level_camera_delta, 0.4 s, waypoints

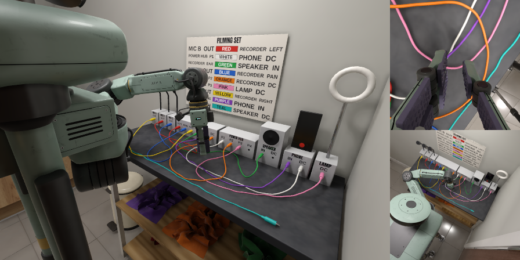R 39 313 602, 14 98 -12, -14 -10 -99, 19. Base. Camera 1252, 1 37 93, 100 -3 0

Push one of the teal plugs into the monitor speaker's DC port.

R587502380506530501500
